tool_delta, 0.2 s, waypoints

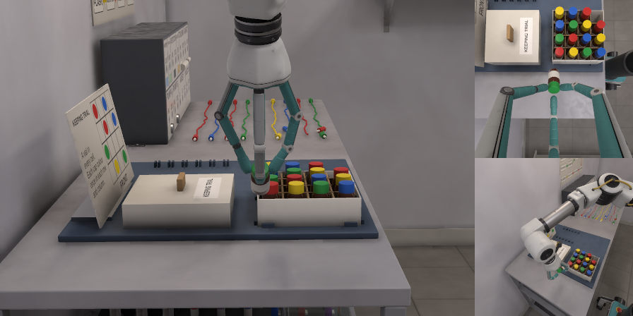R 26 272 982, 1 95 30, 85 15 -50, 24, tips 0 -20 199, 17 10 199, -14 8 199. Base. Camera 403, -1 25 97, 100 2 0

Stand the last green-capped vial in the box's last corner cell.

R537498489503506500486t500503500i498497499m500501500 B500501500
